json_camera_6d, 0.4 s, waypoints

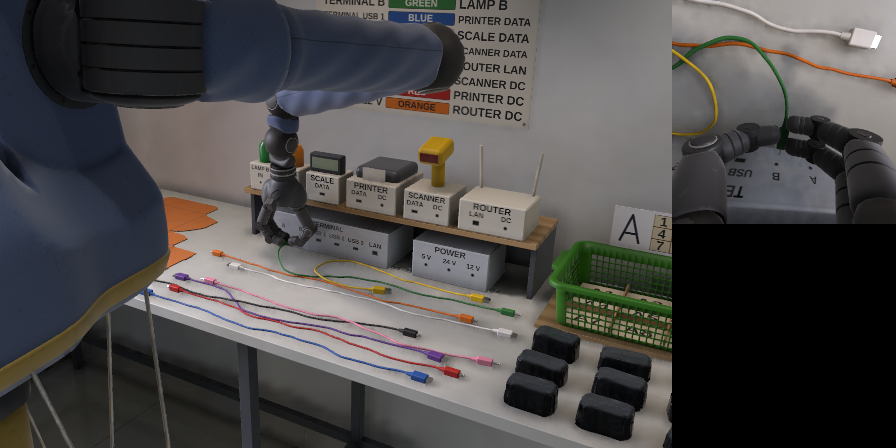R -118 47 1662, 2 88 47, -91 -18 37, 5, tips 0 -15 158, 15 12 159, -15 12 160. Base. Camera 662, 0 -94 -35
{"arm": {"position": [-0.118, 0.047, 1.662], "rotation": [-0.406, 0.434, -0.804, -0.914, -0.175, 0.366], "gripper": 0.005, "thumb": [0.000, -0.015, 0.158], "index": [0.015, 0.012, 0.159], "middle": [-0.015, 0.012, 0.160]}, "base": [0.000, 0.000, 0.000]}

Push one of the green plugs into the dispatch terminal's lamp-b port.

{"arm": {"position": [-0.109, 0.044, 1.674], "rotation": [-0.406, 0.424, -0.810, -0.914, -0.170, 0.369], "gripper": 0.000, "thumb": [0.000, -0.003, 0.150], "index": [0.015, 0.003, 0.154], "middle": [-0.015, 0.002, 0.155]}, "base": [0.000, 0.000, 0.000]}
